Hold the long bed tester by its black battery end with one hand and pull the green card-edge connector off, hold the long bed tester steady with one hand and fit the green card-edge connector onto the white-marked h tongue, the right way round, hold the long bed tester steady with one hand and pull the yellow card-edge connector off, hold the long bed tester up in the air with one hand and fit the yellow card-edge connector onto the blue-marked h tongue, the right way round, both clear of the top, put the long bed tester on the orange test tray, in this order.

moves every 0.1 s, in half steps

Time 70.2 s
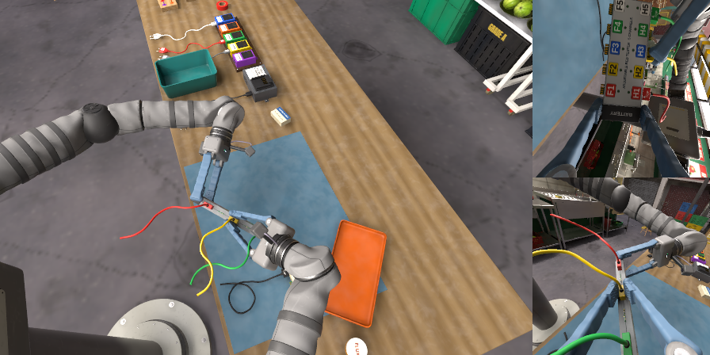C559 R473671322430541559549467581009e481635210 L451681338475533409486406470070e389643376

hold
hold
hold
hold
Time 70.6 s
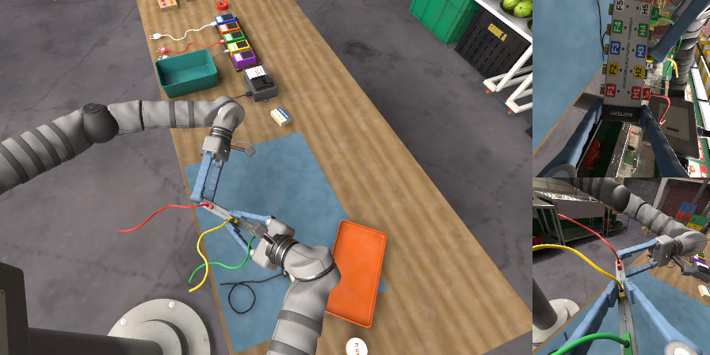C559 R473671322430541559549467581009e481635210 L451681338475533409486406470070e389643376

hold
hold
R498502500
R500496498500500498500
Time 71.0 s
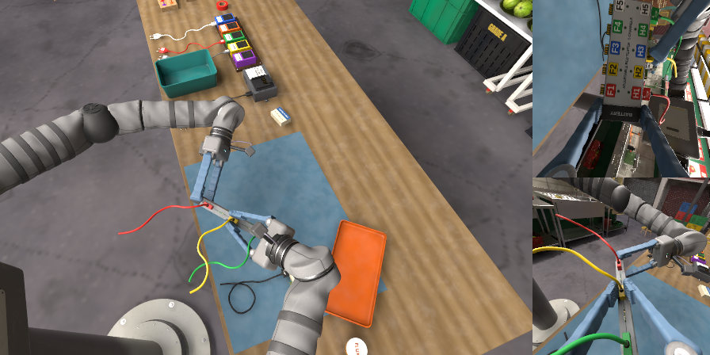C559 R473671322430541559549467581009e481635209 L451681338475533409486406470070e389643376

R499490496499502496500
R499486496497502495500
R497484495497502495500
R497484495497502495500
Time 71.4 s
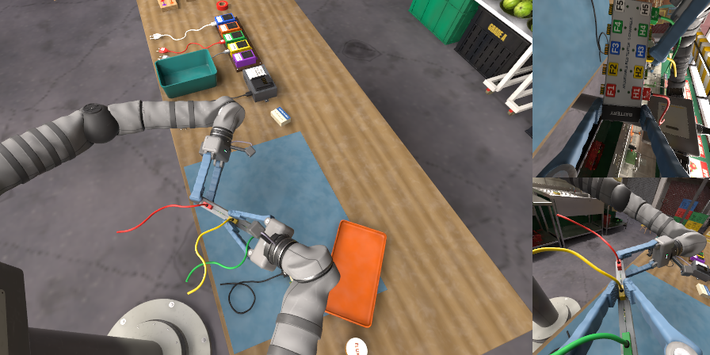C559 R472669321432543559549467581009e482633207 L452680338475531408483405472070e389643376

L500500500498500498500
hold
hold
L500502502
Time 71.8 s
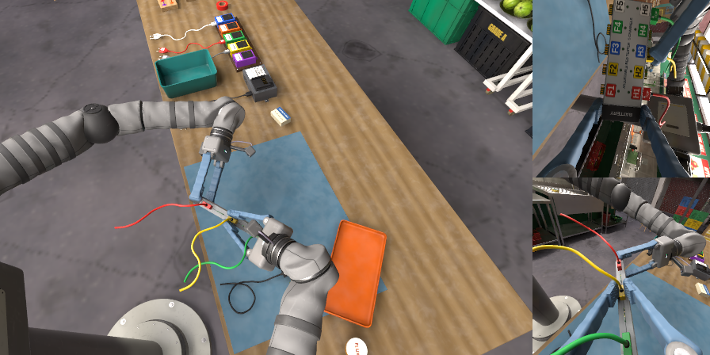C559 R472668321433545559549467581009e482632206 L452680337475531408482405474070e389643376

hold
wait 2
R502502500502500500500
R502506502502498502523
hold
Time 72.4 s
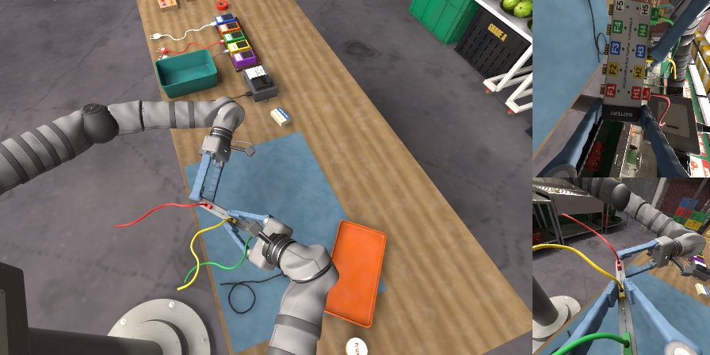C559 R472668321432544559549467581009e482632207 L452680337475531408482405473070e389643376

R502504500502500502500
hold
hold
R500500500500500500500
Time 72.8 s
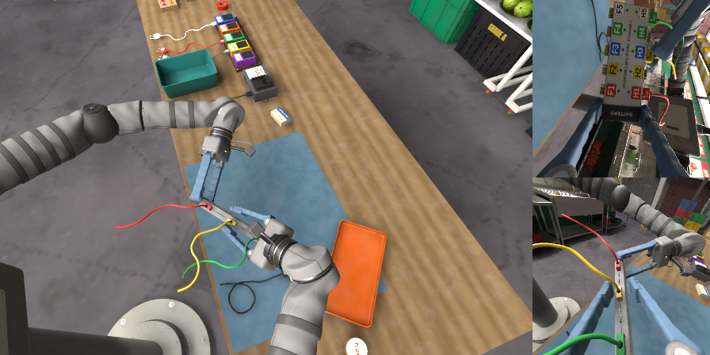C559 R472669321432543559549467580032e482633207 L452680338475532408483405472070e389643376

R502500498
R521498488
R542496472
R567492450504504499500e505488473 L502494500503504496500
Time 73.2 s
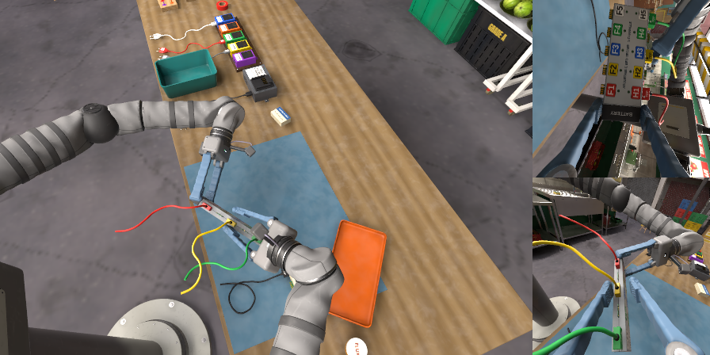C559 R475668320432543559549467581032e482633207 L452680338475532408483405472070e389643376

R581488433511508498500 L504488501509508498500
R580488416519514498500 L507478504519514496500
R573490409527518497500 L511470504525520495500
R562496404531522496500 L513464507532524492500
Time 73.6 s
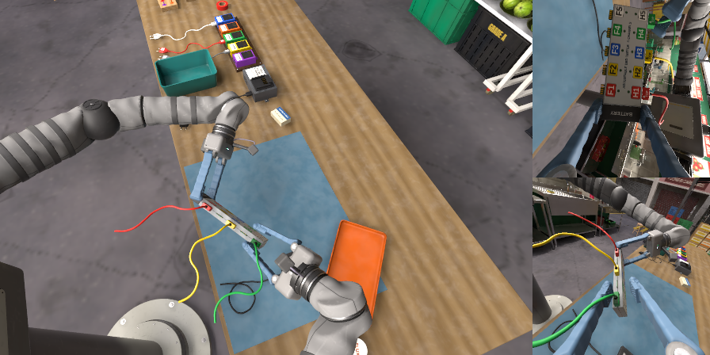C559 R488667307437538567554459574032e482634195 L453677338470540414480409465070e392637375

R548500412531524498500 L515460507536526493500
R531508427526524503500 L515458509538528493500
R517514446519522508500 L515456509538528493500
R507516467513520515500 L516454509538530493500
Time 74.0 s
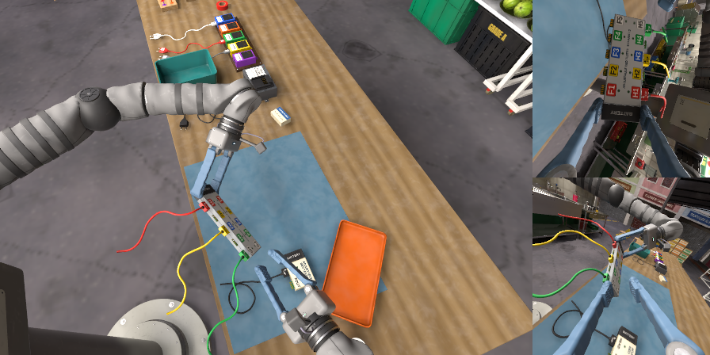C559 R495667294447526581563449558032e479641176 L455671339459559430470419449070e400624371

R501516484508518520500 L518454510538530493500
R498514498505516524500 L518454510538528493500
R499512504505512524500e490524488 L518456510538528493500e535416448
R498510508507510524500e491524496 L516456511538526493500e531418447
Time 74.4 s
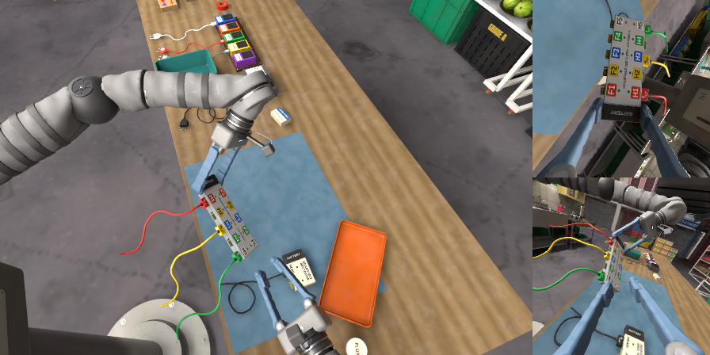C559 R495670292452516586574455549032e476646171 L458663341451574454458434438069e407609363

R500508510507510524500 L518454512538528493500e527424444
R499508514509508526500 L518454512538528493500
R498502518509508524540 L518454510536528493500
R493500523511506525540 L518456510536526493500
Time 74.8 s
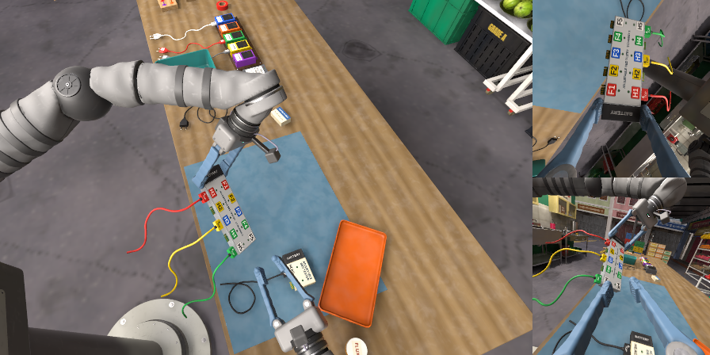C559 R495671294455507589582463544032e474651171 L461657343449583477447449432069e411597354

R488496530514506523540 L518456510536526493500
R482490541514504521540 L518454510538526493500
R475484552516504522540 L518452510538528493500
R469472565518502522536 L520452510538528493500
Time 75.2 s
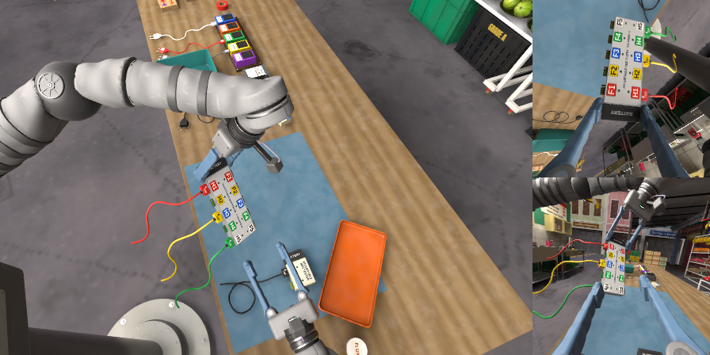C559 R493670300457494590587471540069e473657175 L464649345450587505435466432069e413588346

R465464575518500522500 L520452512538528495500
R467450581516496524500 L520452510538526495500
R473442584514492523500e505510576 L520452510536526495500
R477426585507484526500 L517458507532524494500
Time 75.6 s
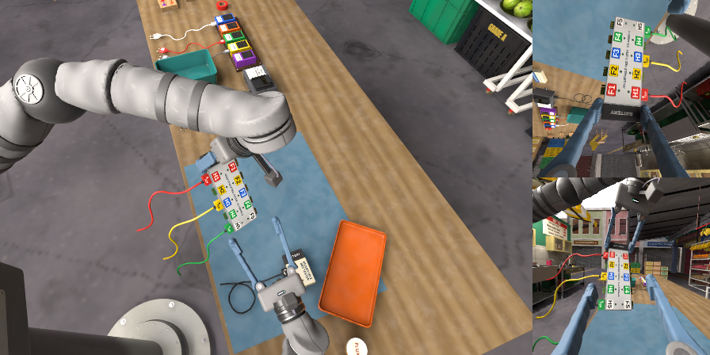C559 R487664312458480588590480538094e472662186 L467642347456584532424484438069e414581338

R479418584500476529500 L515466507525520495500
R481422574493470527500 L509478506517512497500
R484436558487470524500
R491458535489478516500
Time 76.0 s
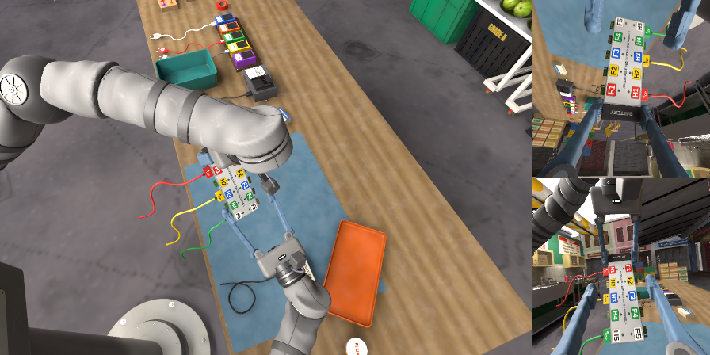C559 R483649327448473581585496553094e476656202 L469636348462578549417494445069e413577334

hold
hold
L500498498
hold
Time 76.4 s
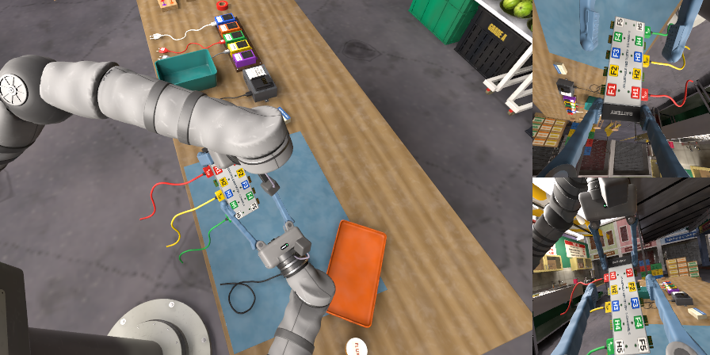C559 R483647329445473579582501557094e476653206 L470636348462578549417495445069e413577334

hold
hold
hold
hold
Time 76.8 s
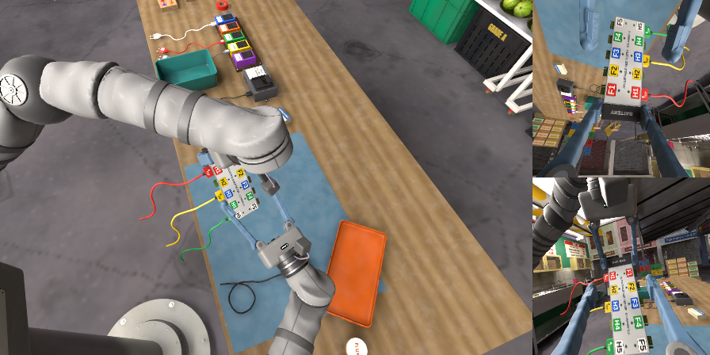C559 R483647329445473579582501557094e476653206 L469636348462578549417494445069e413577334

hold
hold
R494506509506502501500
R486510518513504505500
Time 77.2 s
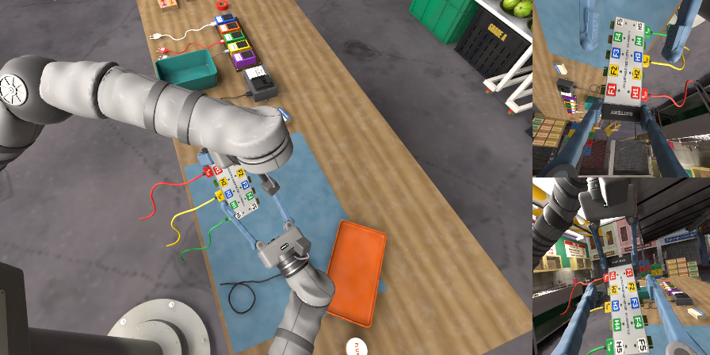C559 R483647329445472579582500557094e476654206 L469636348462578549417494445069e413577334

R478516530520506510500
R474518536526508513488
R472520537524508513500
R475520534518506510500
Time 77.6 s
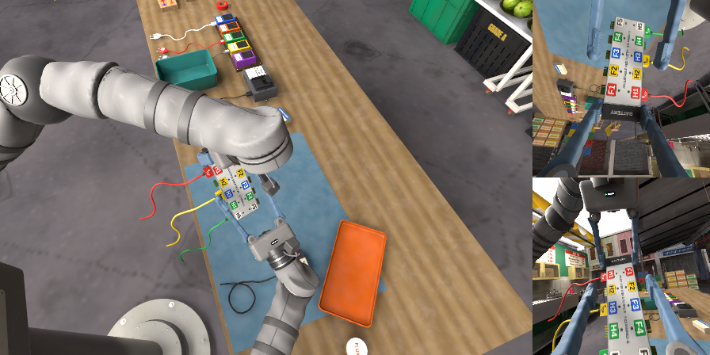C559 R479649334450461577584498554094e471663212 L469636348462578549417494445069e413577334

R480516527511504504500
R485512522
hold
hold
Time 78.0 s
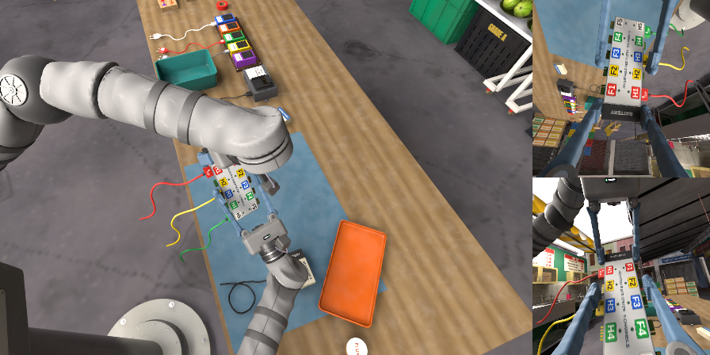C559 R476652338452454575585497552082e467667217 L470636348462578549417494445069e413577334

hold
R500500500500500500460
R500500500500500500460
R500500500500500500460
hold
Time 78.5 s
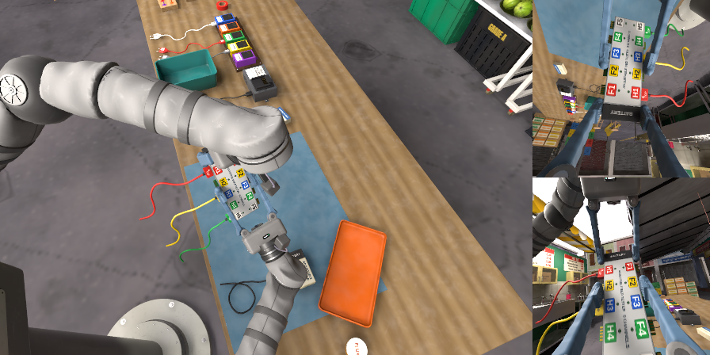C559 R476652339453454575585497552069e467667217 L469636348462578549417494445069e413577334

R500500500500500500460
R500500500500500500490
R500500500500500500490
R500500500500500500490
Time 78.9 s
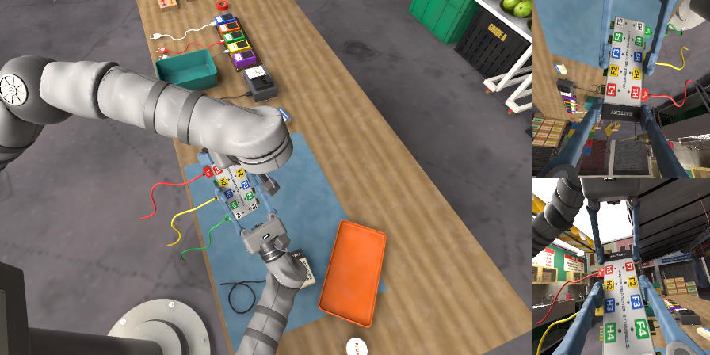C559 R476652339453454575585497552069e467667217 L469636348462578549417494445069e413577334

hold
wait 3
L500500500500500500522
hold
hold
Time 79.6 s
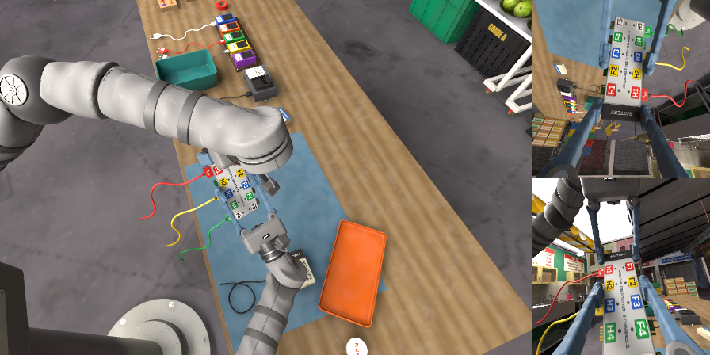C559 R476653339453454575585497552069e467667217 L470636348462578549417495445073e413577334

hold
hold
hold
L498492500
L498476500
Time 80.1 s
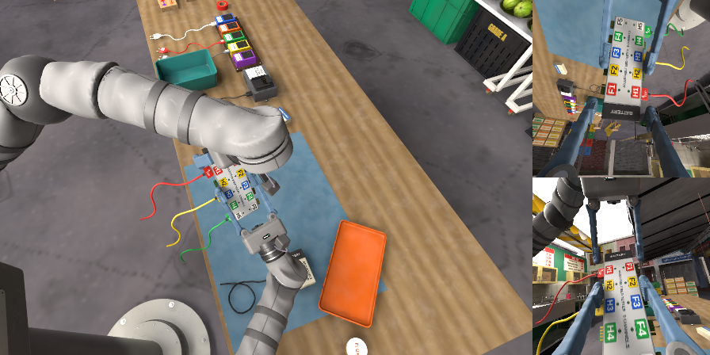C559 R476653339452455575585497552069e467667217 L469636348462578549417494445092e413577334

R504500499498502502500 L498452500
R513502495494504501500 L498426502
R531508488488508500500 L493414505498500500500
R551516480480514500500 L488416510495500497500
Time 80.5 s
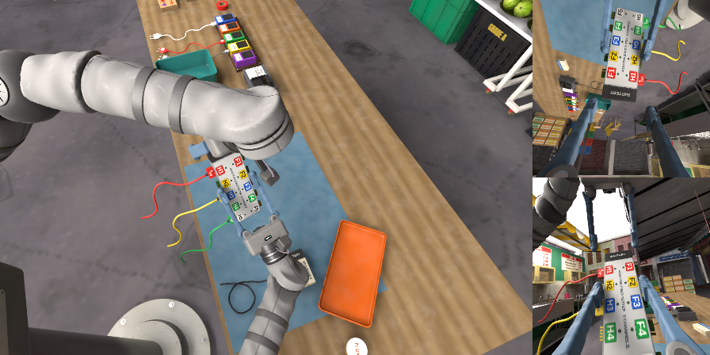C559 R478653338454457578586499550069e468666215 L469626348462578549417494445092e411571330

R573522472472520498500e528472430 L478438520485500491532
R589528465465524499500 L465464534477498483500e439472590
R595530462462526498500 L454486544470498478500
R598532460460528498500 L447498549466498475500
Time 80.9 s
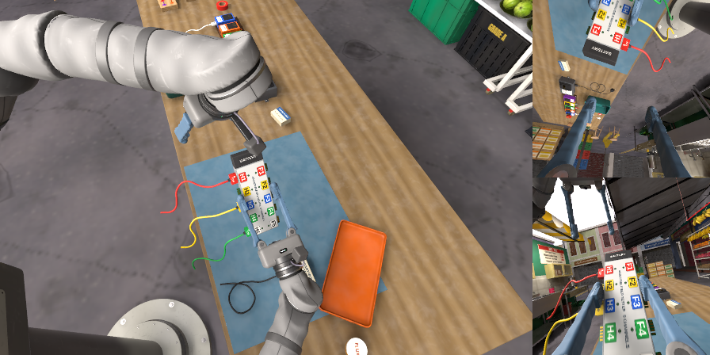C559 R491658333465473590592506538069e473661203 L464618353469586540417495445107e402566341

R600530459460528498500 L447502551464498474500
R600532459460528498500 L447502551462498474500
R600532459460528498500 L447502551462498474500
R600532459460528498500 L447502549462498474500
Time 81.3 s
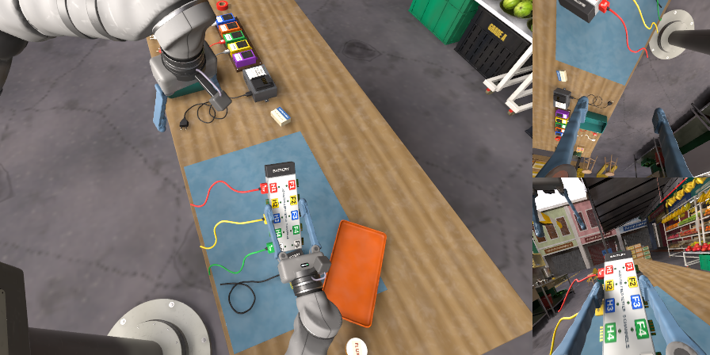C559 R508663326480496598597512520069e478652192 L455618361483596520416497445124e385569364

R600530457460528498500 L453500544468498477500
R600530457460528498500 L462500537473498480500
R600532457460528498500e521412488 L475500524482498488500
R603532455460528496500
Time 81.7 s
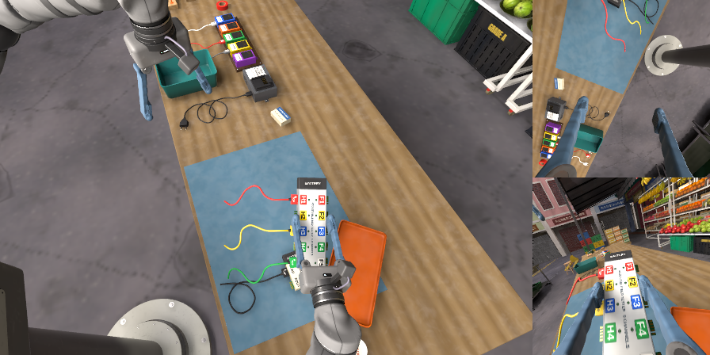C559 R525669319496520598599514501069e481639188 L448618368495600504417498445124e372576377

R601532455460528498500 L495500505
R601532455458528498500 L498500502498500500500
R596538456460528498500
R589550461464526497500
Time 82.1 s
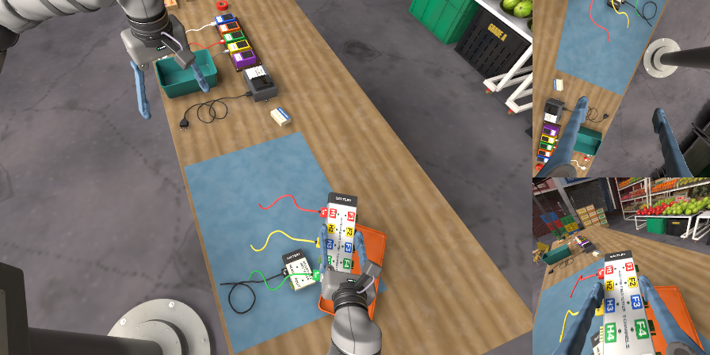C559 R540674313510539591598511485069e483625191 L447618368496600502417498445124e370576378

R578568465470522498500
R565586470474518497500
R554594476478516498500
R547598479482514498500
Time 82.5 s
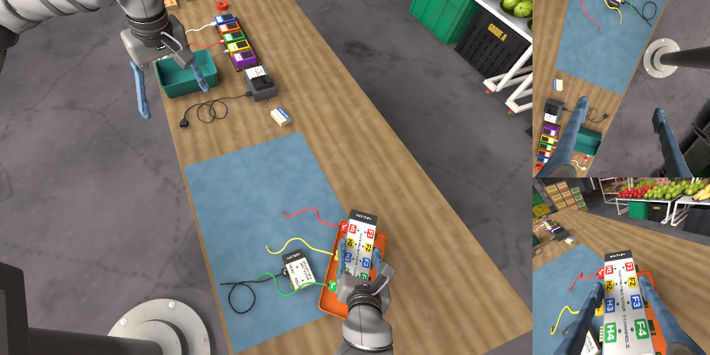C559 R553686307521554581596506471069e483624199 L447618368496600502417498445124e370576378

R538584483486510499500
R527564489488508500500
R514538493
R507518497
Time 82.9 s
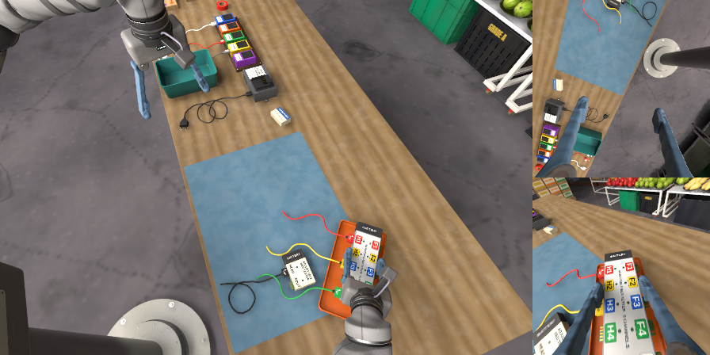C559 R560700304526561575594502465069e482630206 L447618368496600502417498445124e370576378

hold
hold
R500498500
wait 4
R500496500
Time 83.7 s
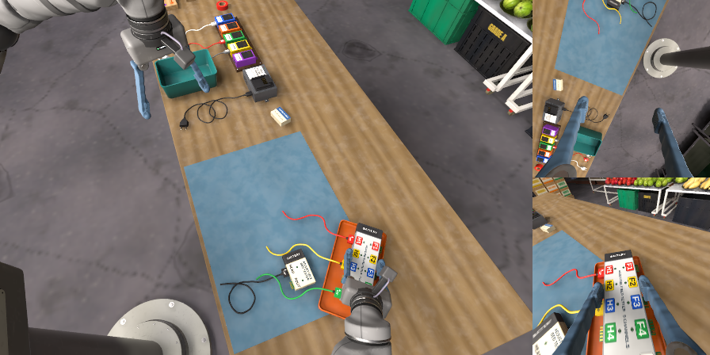C559 R560701304527562574594502465069e482631207 L447618368496600502417498445124e370576378

hold
hold
hold
R500514498
R500530500
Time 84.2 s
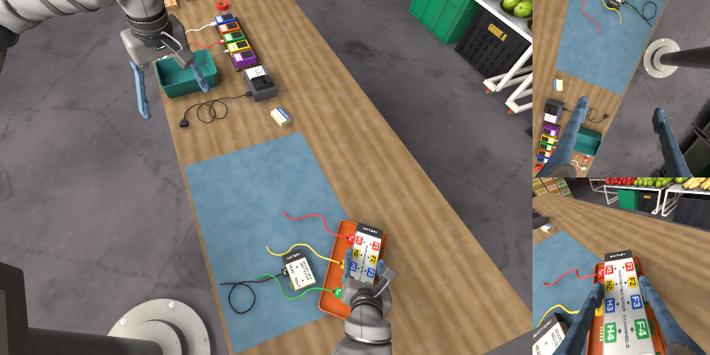C559 R560701304527562574594502465069e482631207 L447618368496600502417498445124e370576378

R498544500502498500500
R498546502
R498540500
R500530500
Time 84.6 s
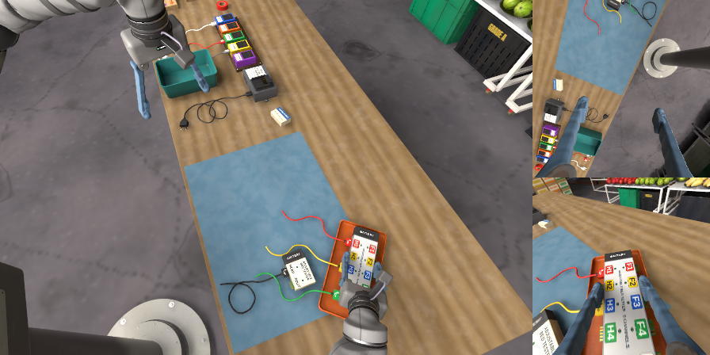C559 R560709304526561575594503466069e481638209 L447618368496600502417498445124e370576378

R502516498
hold
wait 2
R500504500500500500510
hold
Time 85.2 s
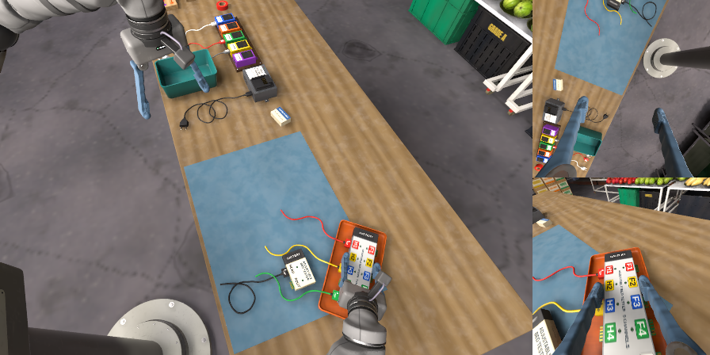C559 R560710304526561575594503465069e480639210 L447618368496600502417498445124e370576378

hold
hold
hold
hold
R500492500
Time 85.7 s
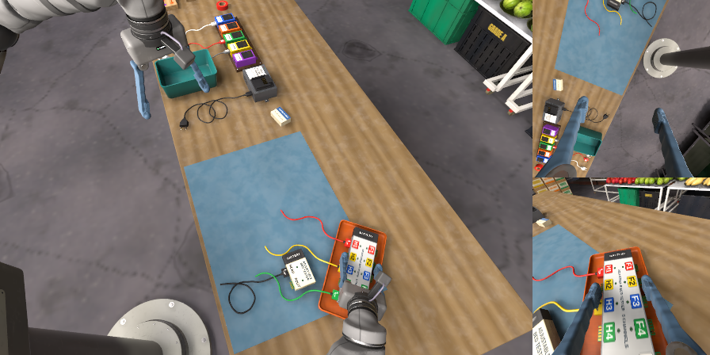C559 R560711304526561575594503465079e480640211 L447618368496600502417498445124e370576378

R500478500
R499458496498506502500
R494446491497514504500e518420463
R493452486497518505500e516422460
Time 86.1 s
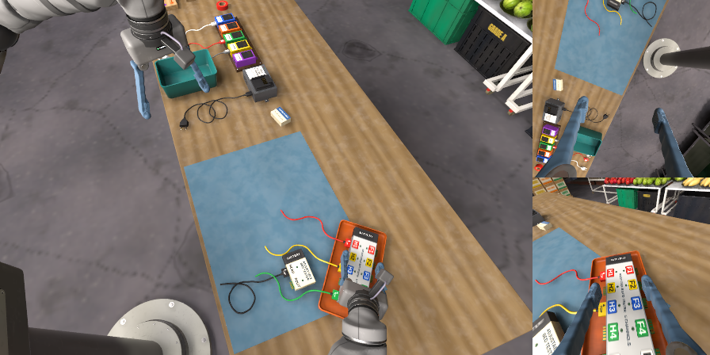C559 R560705304528562574593503463079e482633207 L447618368496600502417498445124e370576378

R494470489e508456469
R497488493e502496478
Re499520484
Re497530483
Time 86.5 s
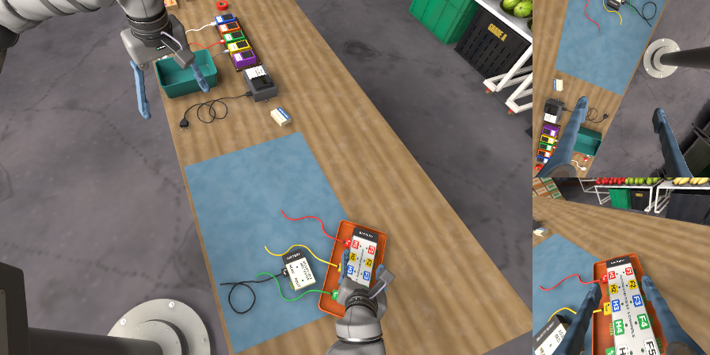C559 R559701302531563572590504457079e483629203 L447618368496600502417498445124e370576378

Re497534485
Re495536485
Re495538487
Re494540489
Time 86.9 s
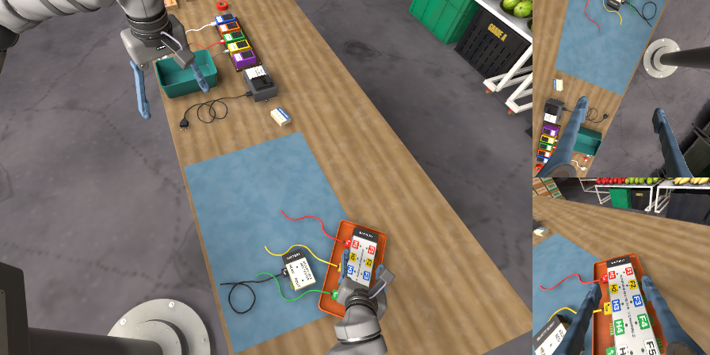C559 R559701303530563572590504458079e482635200 L447618368496600502417498445124e370576378

R499500496500504500460e495532485
R495498487497516504460e499500473
R488496479496530507460e507462467
R483494472494538509500e510436469
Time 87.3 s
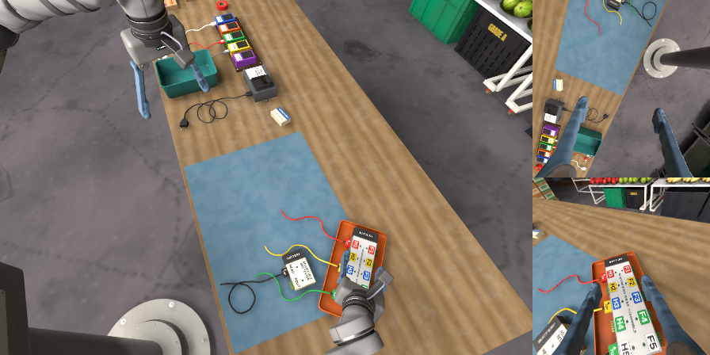C559 R558701301535564568587505451070e482636196 L447618368496600502417498445124e370576378

R480494469494542511460e509430477
R480496465494546511471
R480494465495548513500
R477494461493554513500
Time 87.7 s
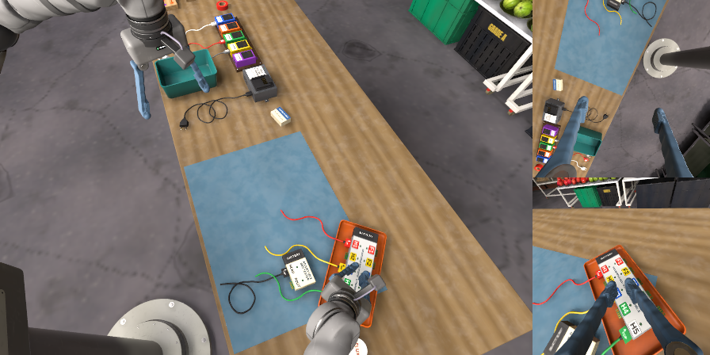C559 R555700295546569556571508430015e483626193 L447618368496600502417498445124e370576378

R475494454493562515500
R470496447491570516500
R468502445490576518500e502466531
R467508442488578518500
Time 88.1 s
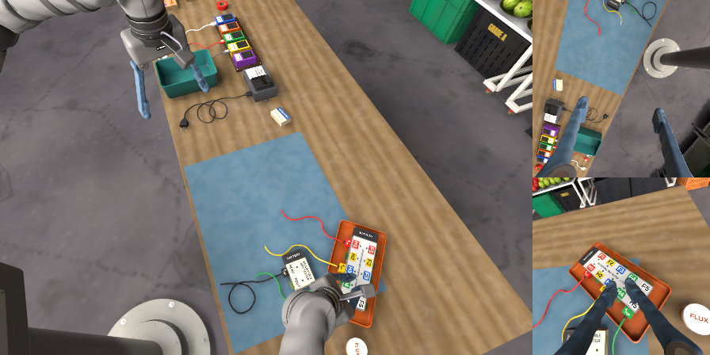C559 R550700287557576533540510409015e484621193 L447618368496600502417498445124e370576378

R463516442488578520500
R461518441488578520500
R459520441488578520500
R462516447488574518500
